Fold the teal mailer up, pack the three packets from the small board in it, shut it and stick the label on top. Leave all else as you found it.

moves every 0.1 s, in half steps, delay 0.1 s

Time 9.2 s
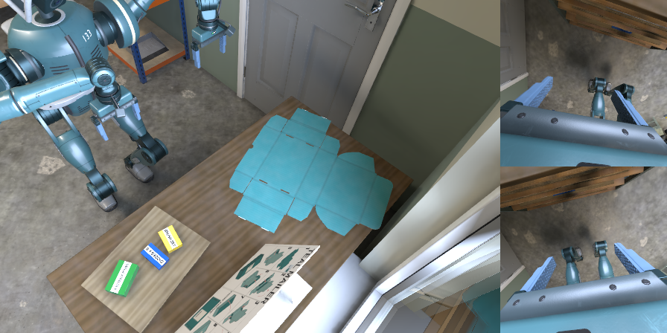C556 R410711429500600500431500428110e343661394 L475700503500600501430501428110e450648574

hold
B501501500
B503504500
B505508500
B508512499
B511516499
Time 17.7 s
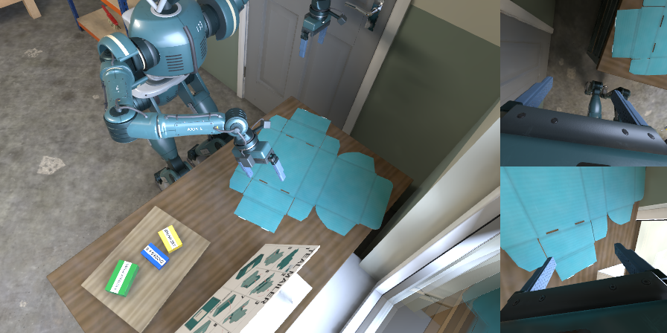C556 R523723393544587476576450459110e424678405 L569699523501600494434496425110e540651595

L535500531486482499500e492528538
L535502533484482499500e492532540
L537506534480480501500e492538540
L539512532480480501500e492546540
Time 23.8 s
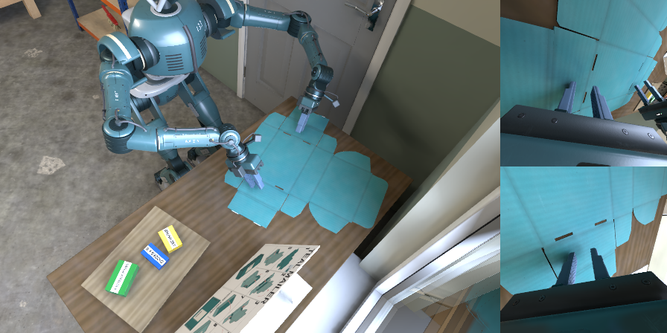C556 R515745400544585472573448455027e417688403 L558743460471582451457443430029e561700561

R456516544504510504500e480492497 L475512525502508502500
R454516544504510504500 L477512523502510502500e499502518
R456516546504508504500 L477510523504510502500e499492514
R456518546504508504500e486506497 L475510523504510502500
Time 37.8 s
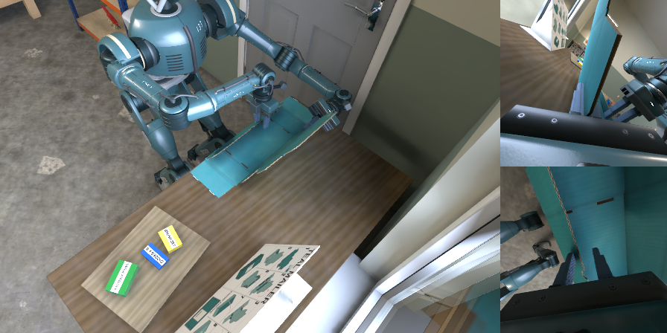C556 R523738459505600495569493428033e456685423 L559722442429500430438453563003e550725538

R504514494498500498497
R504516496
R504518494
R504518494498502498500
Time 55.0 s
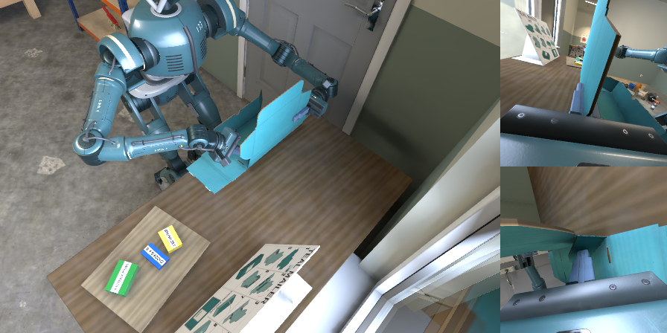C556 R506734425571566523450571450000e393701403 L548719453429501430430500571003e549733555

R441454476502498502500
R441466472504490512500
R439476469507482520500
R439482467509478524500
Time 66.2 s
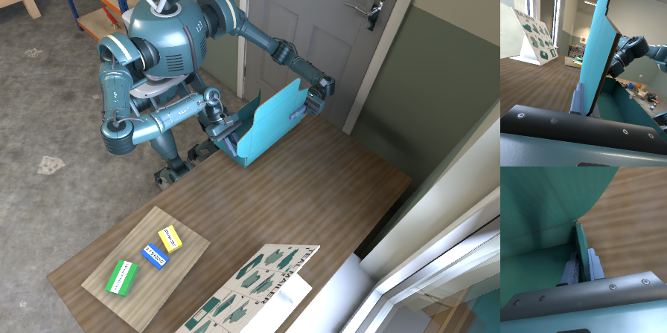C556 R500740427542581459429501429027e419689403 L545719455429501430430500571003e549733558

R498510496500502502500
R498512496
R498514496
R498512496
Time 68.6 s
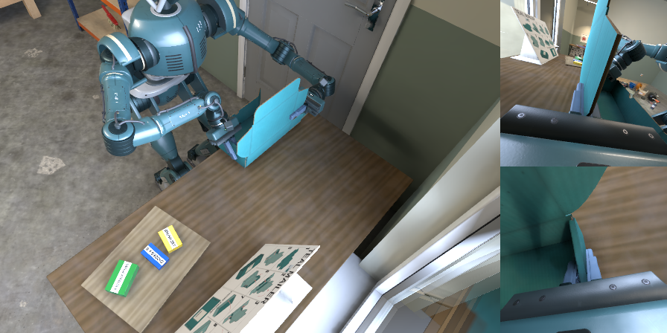C556 R500744427541581459429501430011e419691403 L545719455429502430430500571003e549733558

R500540500 L500504500
R500538500
R500536500494500498509
hold
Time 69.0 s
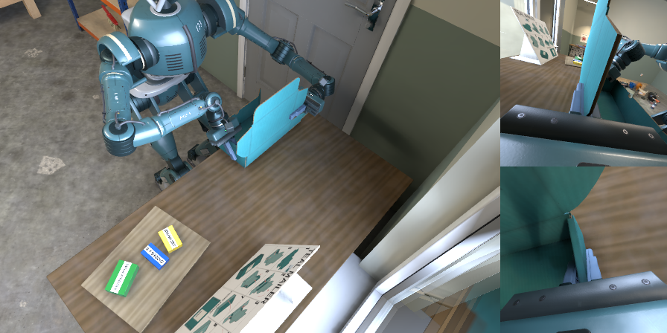C556 R500745427541582460429501430011e419692403 L545719455429502430430500571003e549733558

hold
hold
R500524500494500498490
R500514500494498498500
R498504500494496496500
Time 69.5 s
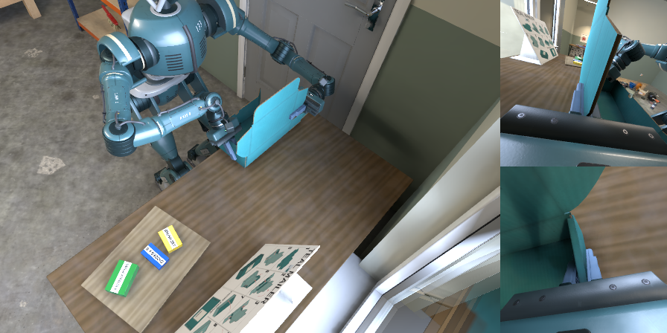C556 R500745427540582460429501430011e419692403 L545719455429502430430500571003e549733558

R500496500494496496495
R502494500494498496495
R502494500494498494495
R502496500496498494495
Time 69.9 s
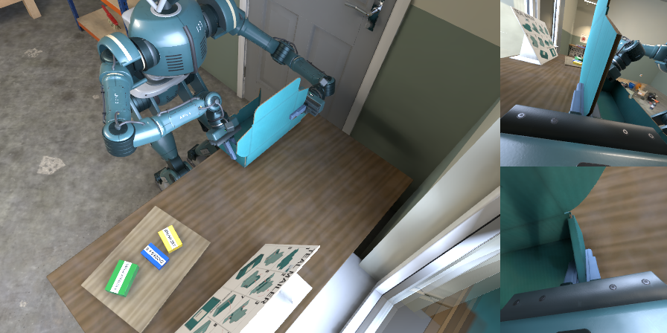C556 R500744427540582460430500429009e419691403 L545719455429501430430500571003e549733558

hold
hold
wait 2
R502510498496498496507
R502520498
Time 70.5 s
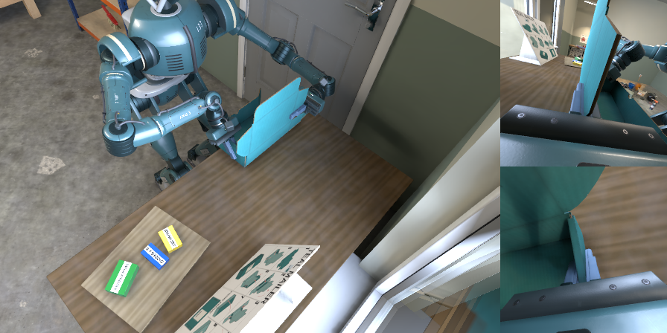C556 R500745427541582460430500429009e419692403 L545719455429502430430500571003e549733558

R500528500496498496507
R500536500
R498538500
hold
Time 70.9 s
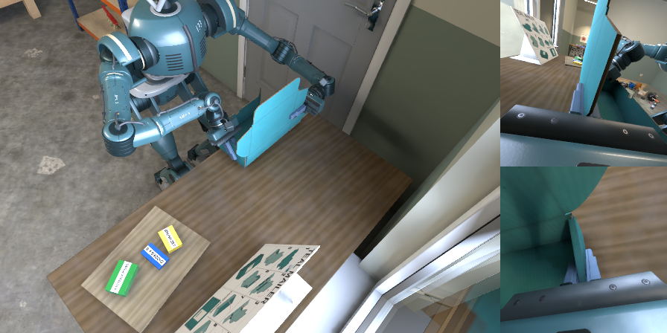C556 R500745427541582459430500429010e419692403 L545719455429502430430500571003e549733558

hold
hold
hold
hold
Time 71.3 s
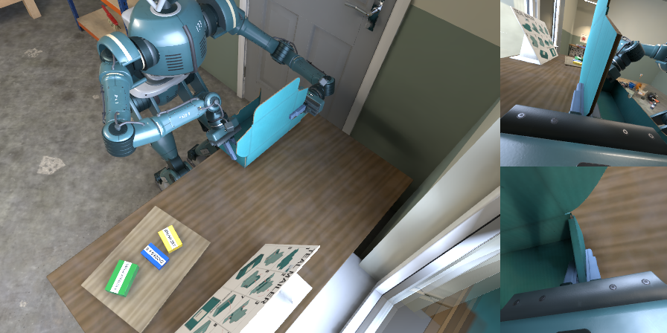C556 R500745427541582460430500429009e418692403 L545719456429502430430500571003e549733558

hold
hold
R500536500498500498509
hold
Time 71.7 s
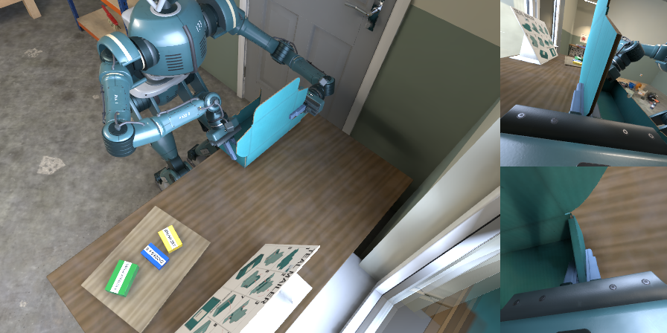C556 R500745427541582460430500429010e418692403 L545719456429502430430500571003e549733558

hold
hold
hold
R500536498496498496509
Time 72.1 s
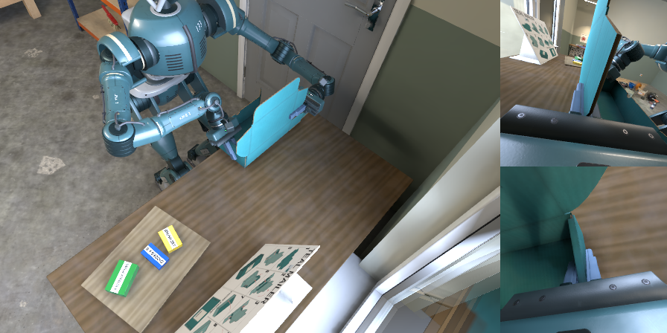C556 R500745427541582460430500429010e419692403 L545719456429502430430500571003e549733558

hold
hold
hold
hold
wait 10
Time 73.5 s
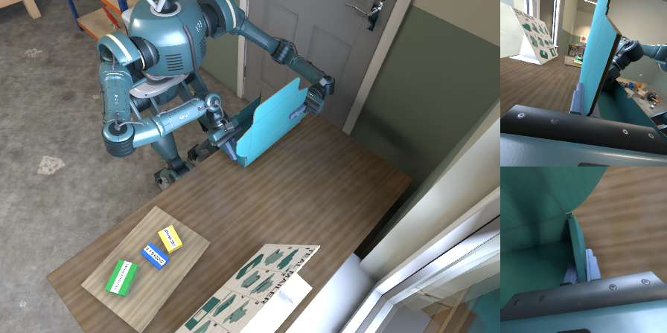C556 R500745427541582461430500428010e418692403 L545719456429502430430500571003e549733558

hold
hold
hold
hold
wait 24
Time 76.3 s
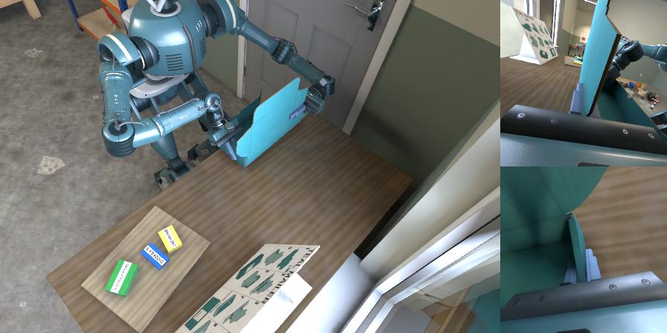C556 R500745427541582461430500428010e418692403 L545719456429502430430500571003e549733558

hold
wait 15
R498520498496500496490e498506500
R498508500e500496500 L502504498500502500510
R500506500 L502502498500500500507
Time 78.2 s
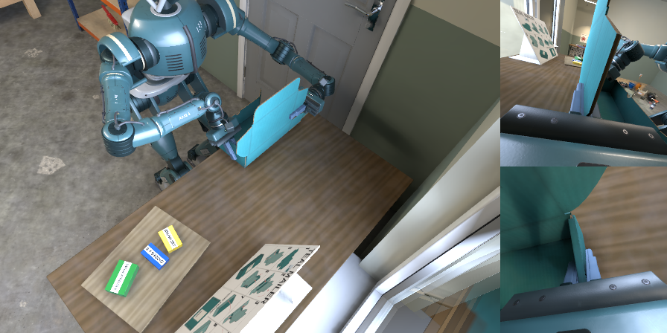C556 R500745427541582461430500428009e418691403 L545720455428502430430500572006e549733558

R500506500 L502496498500500500514
hold
L502498502
L513498515
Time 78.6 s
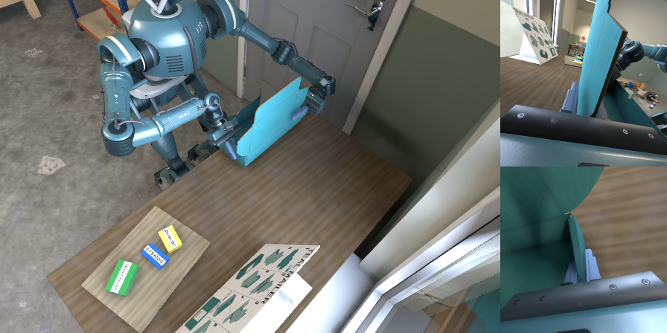C556 R500745427542581460431500428009e418691403 L546719456428502430430500572020e549733558

L531498529
L550500546
L558502556e507482526
L552498560502500502500e507480532
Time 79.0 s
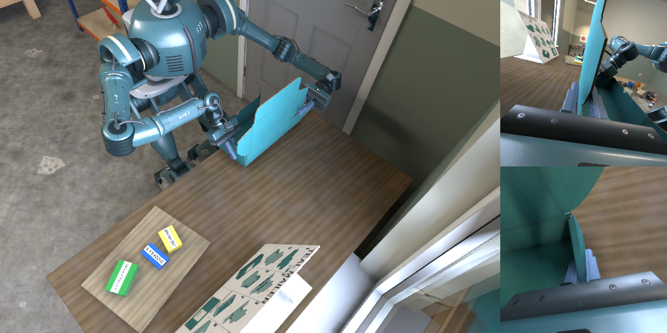C556 R500745427542581460431500428009e418691403 L555719465429502430430500571020e550731563

L540498556506498504500e504482538
L522500539516492507500
L507500524526488511497
L499498516529488513500
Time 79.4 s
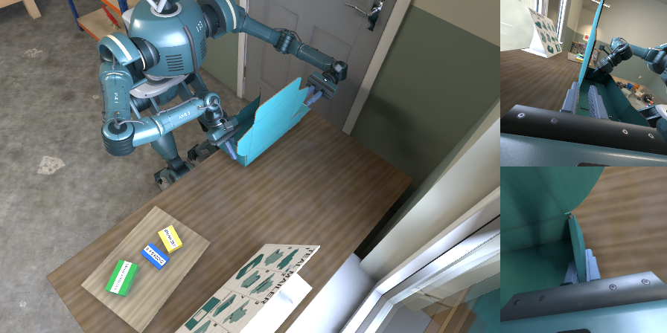C556 R500745427542581460431500428009e418691403 L560718474432507427427488567017e551727572

L499500516529488513500
L497500518529486513500
L495500518529486513497
L493500518529488513500
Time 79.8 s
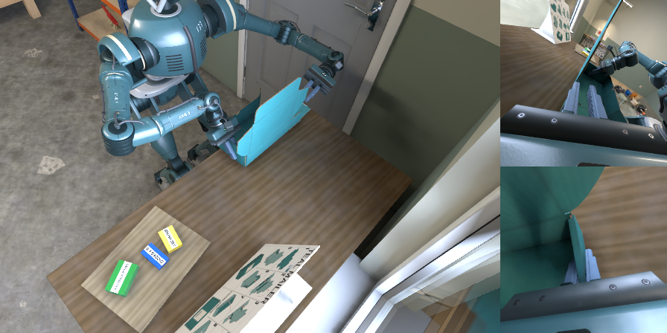C556 R500745427542581460431500428009e418691403 L560718478439518423423466554014e551721581

L493500518529488513500
L493498520529488513500
L491498520531488513496
L491498520531486513500
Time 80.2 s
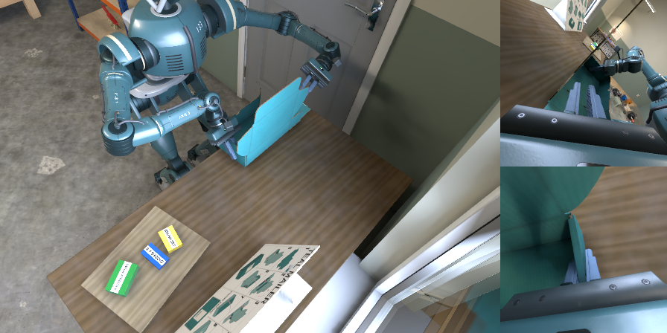C556 R500745427542581460431500428009e418691403 L558717482444530423423448536009e552715588

L491498520529486513500
L493500520529488513500
L493498520529488513500
L491498520529488513500
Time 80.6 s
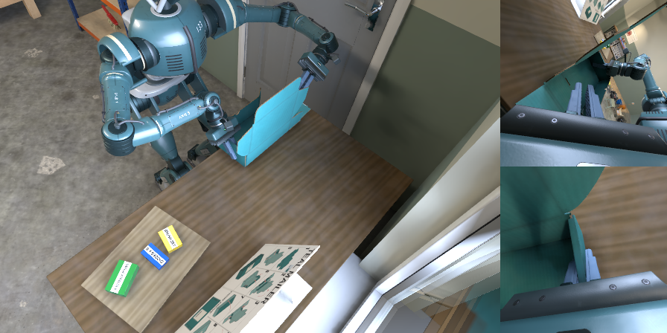C556 R500745427542581460431500428009e418691403 L556717487448543426426435514009e551708593

L489498522529488513503
L491498522529488513503
L491498520529488513497
L491498520530486511500
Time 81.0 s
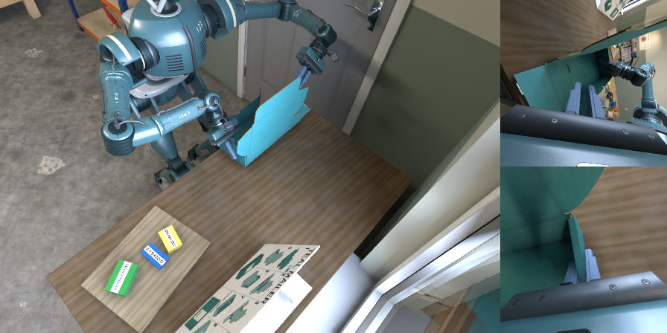C556 R500745427542581460431500428009e418691403 L554716491451554432432427491004e551704595

L489498522531486513500
L487500519531488513500
L487500517529488513495
L487500517529488513500
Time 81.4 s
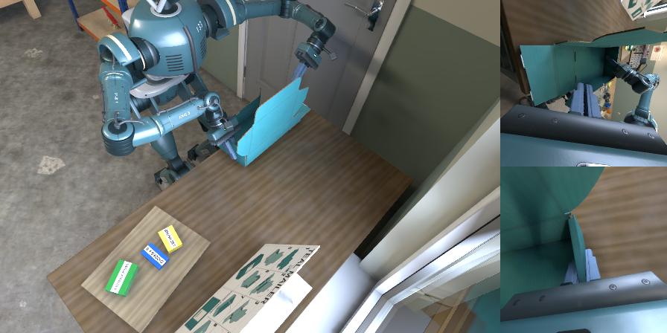C556 R500745427542581460431500428009e418691403 L551716496452565441441426467000e552701596

L483502517529488513500
L471504517524490509500
L457508516518494503500
L441514512512498498500
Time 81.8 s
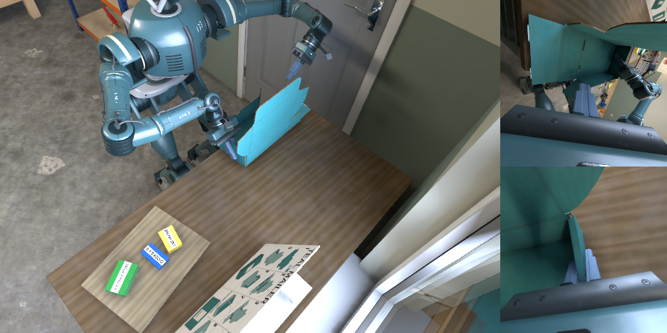C556 R500745427542581460431500428009e418691403 L545717500452572450449431449000e551700596

L430520503508500496500e493486516
L426524501506500496500
L426522501504500496500
L428522501504502496500
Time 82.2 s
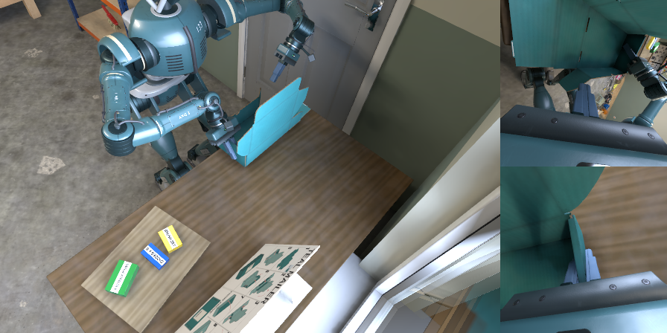C556 R500745427542581460431500428009e418691403 L529722501455576453447435445000e550698599

L434522499504502496500
L450518500504500496500
L466510501
L482504499502500500500
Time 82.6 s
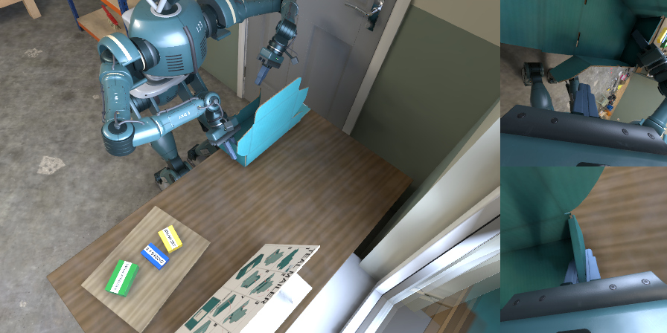C556 R500745427542581460431500428009e418691403 L518726501457579456445438444000e551699598

hold
hold
hold
L500522500
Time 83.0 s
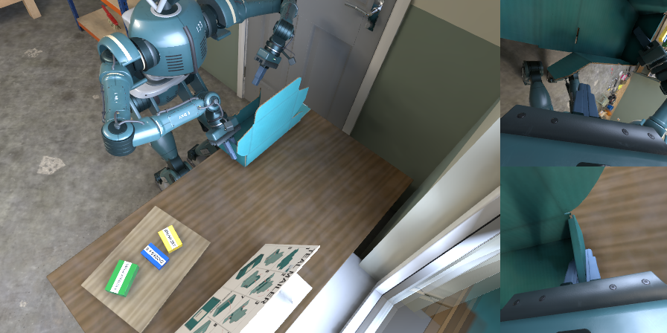C556 R500745427542581460431500428009e418691403 L517726501457579456445439443000e551699597

L500544502
L500560502
L504568502
L520554497
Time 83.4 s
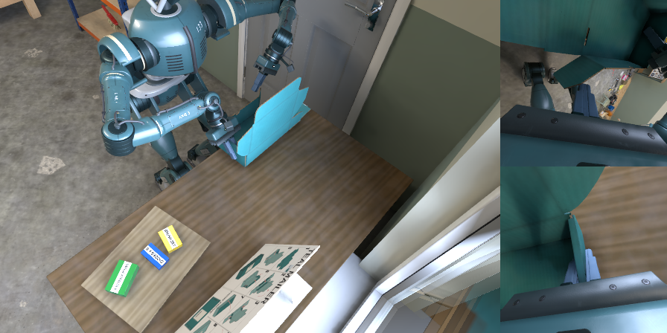C556 R500744427542581460431500428009e418691403 L517738501457579456445438444000e550701599

L540532492500498498500
L557524484
L567520479
L558502464
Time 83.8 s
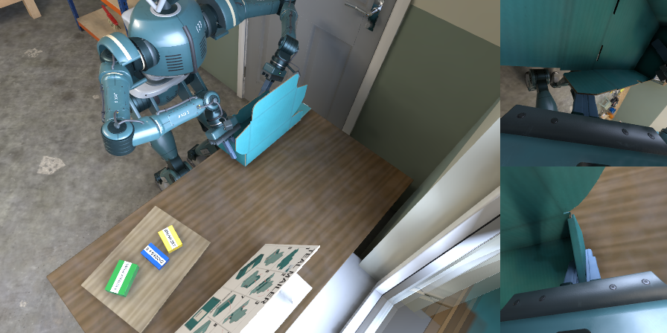C556 R500744427541582460430500428009e418691403 L528742498457579456445439443000e550703597

L544494454
L524496443
L507496436
L483496437
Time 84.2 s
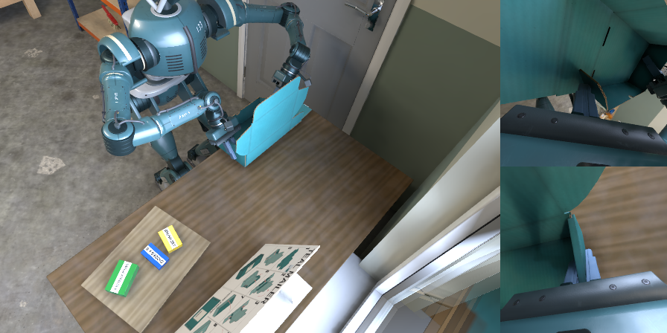C556 R500744427541582460430500429009e418691403 L533741486457579456445439443000e555710585

L464498442
L452502458500500500500
L443502474e505506468
L444502488
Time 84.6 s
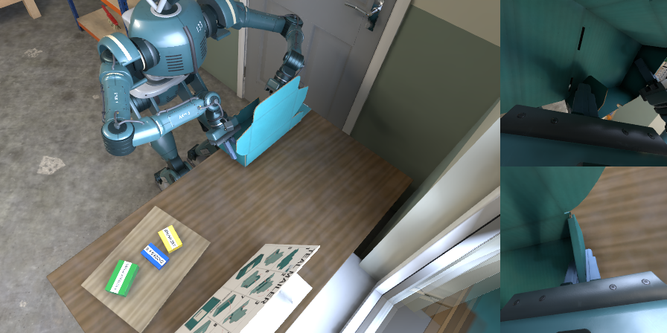C556 R500744427542582460431500428009e418691403 L524741477457579456445439443000e557713574

L458498498
L484484509
L509468518
L529450529
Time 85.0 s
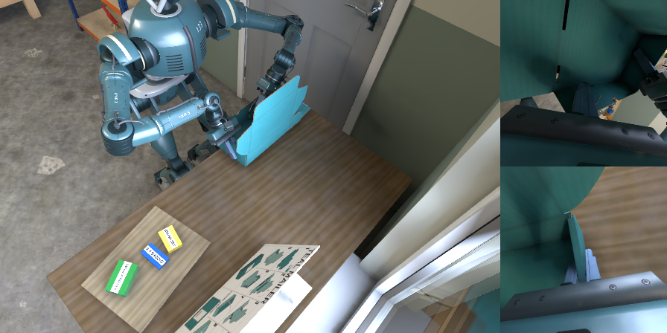C556 R500744427542581460431500428009e418691403 L520738479458579456445439443000e557712575

L539440534
L553444530496496498500
L569456521490492496500
L588476508484486493500
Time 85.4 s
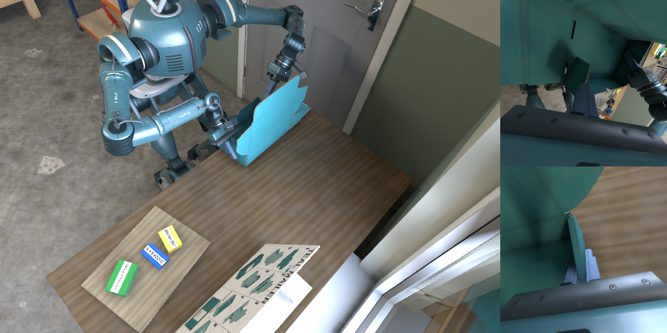C556 R500744427542581460431500428009e418691403 L531726485460578452446438444000e556705583

L602496496478482491500
L608506490476478491500
L607508488476478491500
L593516478482484491500
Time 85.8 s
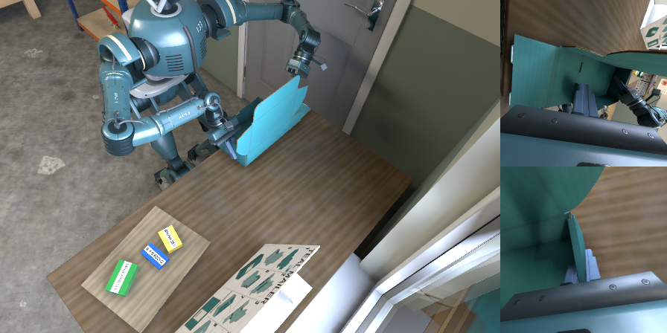C556 R500744427542581460431500428009e418691403 L554725484473570434450431447000e553704591

L573528467488490494500
L554540454
L538548448e512526450
L510550446
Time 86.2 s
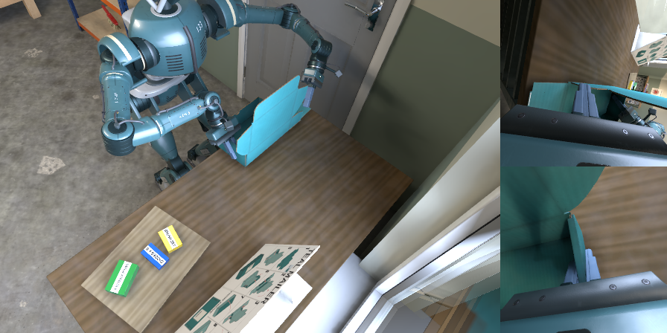C556 R500744427542581460431500428009e418690403 L566733475478567429451429449000e555710584

L484548453
L463540476500498500500
L454524502
L449510524
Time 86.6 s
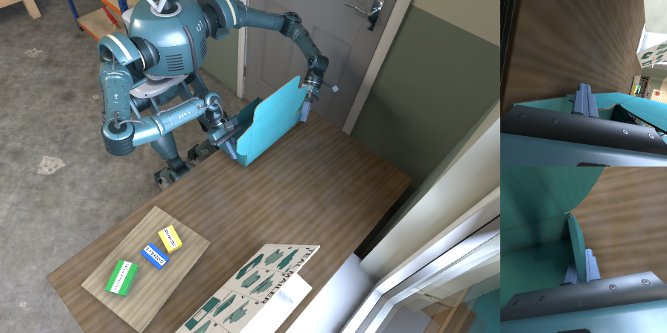C556 R500744427542582460431500428009e418690403 L560741469479567429451430449000e555713581

L445500532
L439496524
L434496507
L435498485500502502500
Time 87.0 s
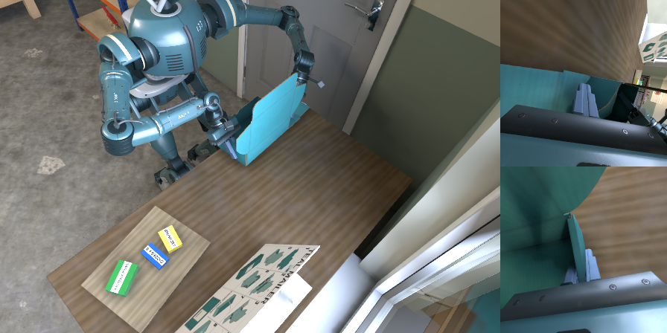C556 R500744428543581461432501427009e418690403 L547741474479567429451430449000e553711588

L439498465
L454500448
L472502441
L488502443
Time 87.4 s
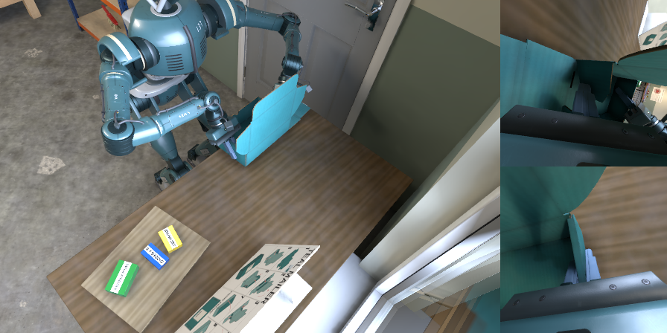C556 R500744427542581460431501428009e418690403 L537741464479567429451429449000e555716577

L498504454
L503502472
hold
hold
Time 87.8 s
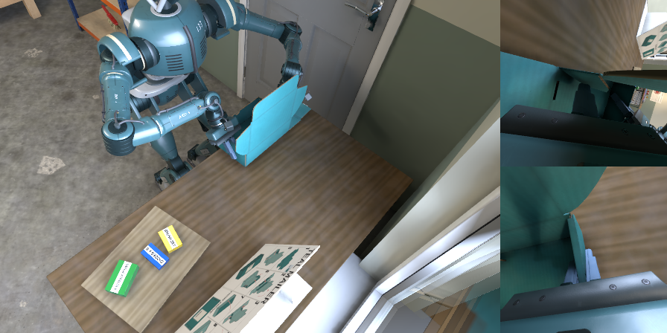C556 R500744427542582460430500428009e418690403 L537741458478567429451429449000e555718570

hold
L506488512
L511474528
L514460543
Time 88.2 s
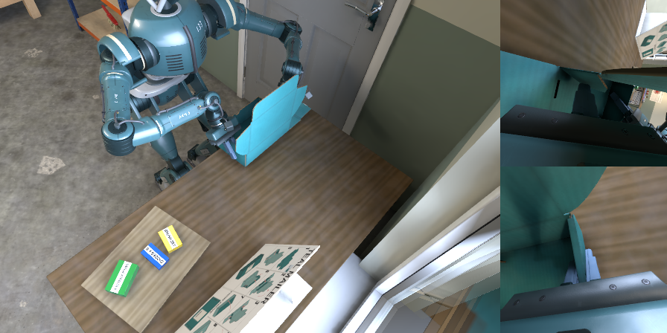C556 R500744427542581460430501428009e418690403 L538738461479567429451429449000e555716574

L516452551
L520450557
L526454559502502500500
L528466559512510504500
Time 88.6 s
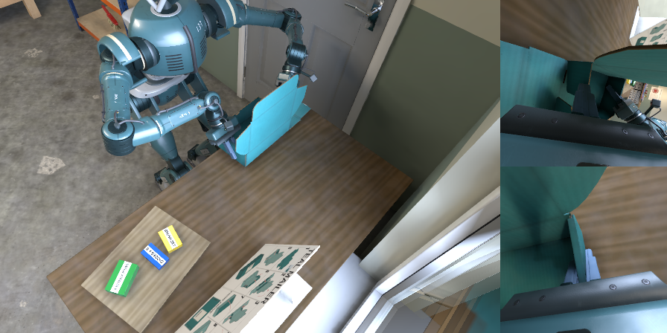C556 R500744427542581460431500428009e418690403 L543728473478567429451430449000e555709585

L530476559522518509500
L534484559524520509500
L536488560524520509500e504480502
L535494562524520509500
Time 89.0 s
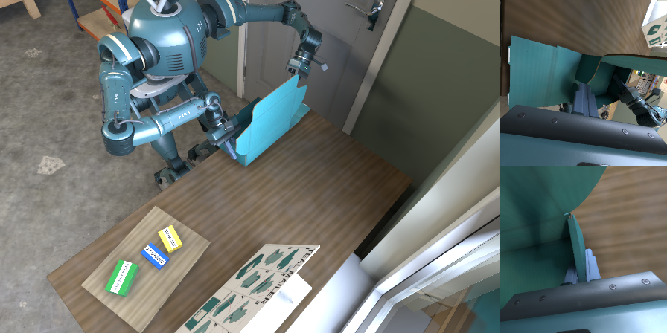C556 R500744427542581460431500428009e418691403 L549723487465575445447435445000e555704588

L538504560522518509500
L546522558516512503500
L552540556510504498500
L548548552506500496500
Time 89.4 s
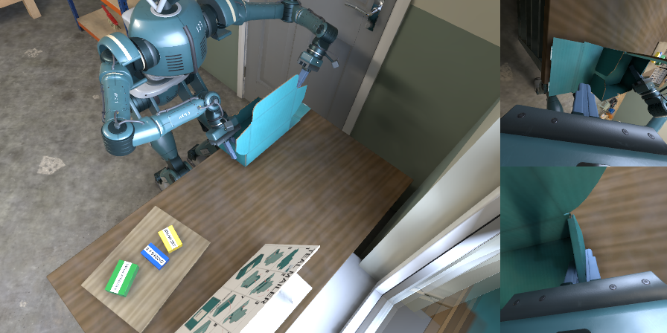C556 R500744427542581460431500428009e418691403 L559727500458580457444440443000e554702590

L542544546504500496500
L535534533504500496500
L523526523
R498512498502502494500 L510528510
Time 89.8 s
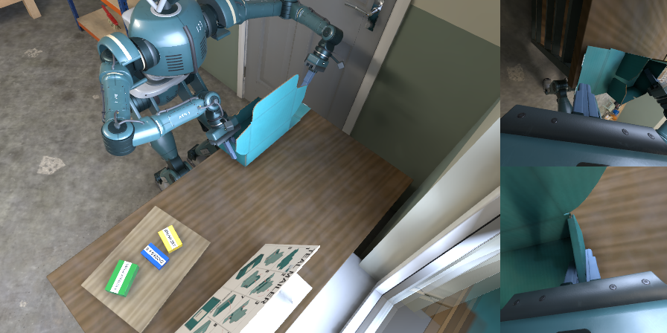C556 R500744427542581460431500428009e418691403 L566735508460582459443443441000e552702595

R496510498508502488500 L502532500
R496510496511500486500 L498532496
R498510498508500488500 L496528496
R498510498504502492500 L489520488
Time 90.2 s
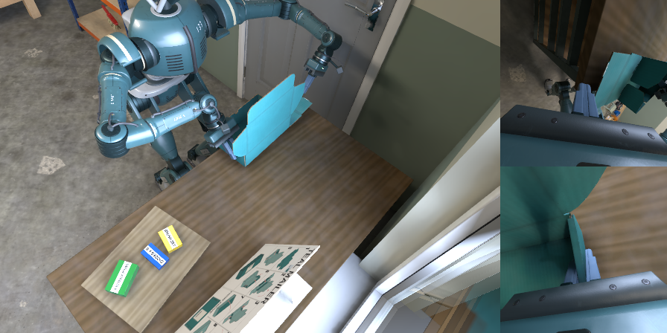C556 R500744427548581466431511428009e413692402 L566741508460582459443443441000e551703595

L481512479
L477508477
L477508475
L479506475
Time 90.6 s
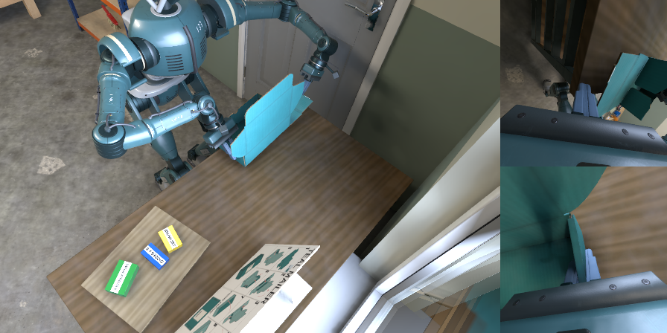C556 R500744427549581466431512429009e412693402 L562744503460582459443443441000e552705593

R500512500498500500500 L481504479
R500512500494500504500 L489492488
R500512500490500508500 L492482492
R500512500488500509500 L496484496
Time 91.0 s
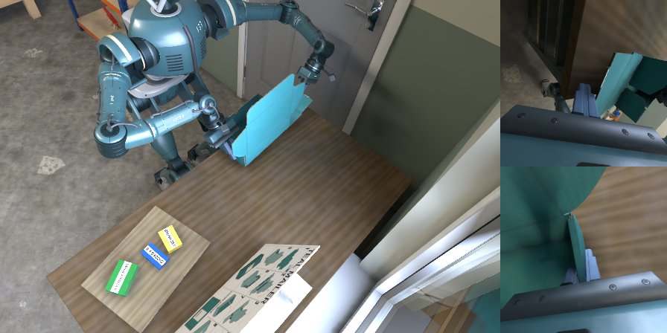C556 R500744427546581464431507428009e415692402 L559742500460582459443443441000e553706591

R500510500488500507500 L498492498
R500510500492500504500 L496480494
L491460488
R498510500496502500500 L485446481e509488486
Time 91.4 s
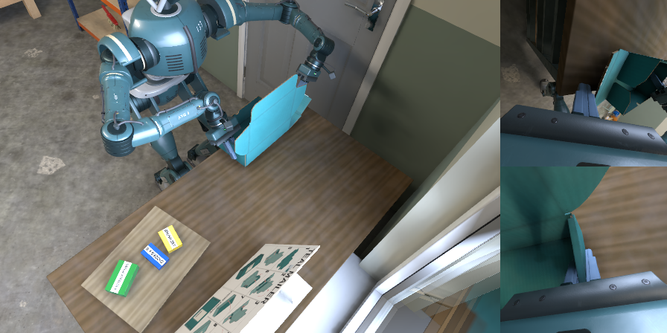C556 R500744427542581460431501428009e418691403 L557737498460582459443443441000e553705590

L483442479e511488480
R500510500498500500500 L479446475504498492500e513488475
L473450471507494482500
R500510500 L469456469509494476500
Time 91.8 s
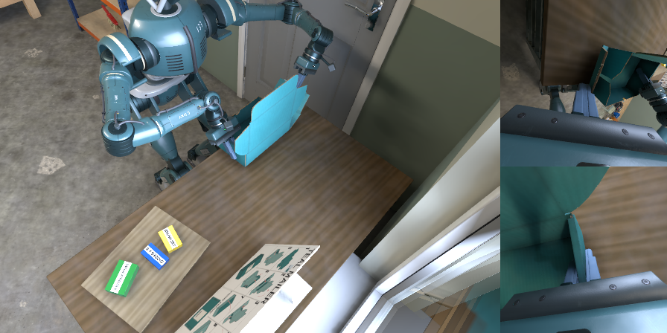C556 R500744427542581460430500428009e418691403 L553725493467586460440449438000e556702585

L467464467511494472500
L466472463511494470500
L464476458511496470500
L462480458511496470500
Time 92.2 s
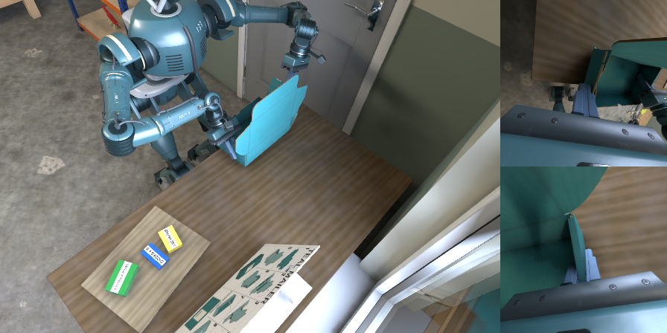C556 R500744427542581460430500428009e418691403 L545718485489594467434468432000e560699571

L462486460509496470500
L465492465507498476500
L473498473505498482500
L487500485502500490500
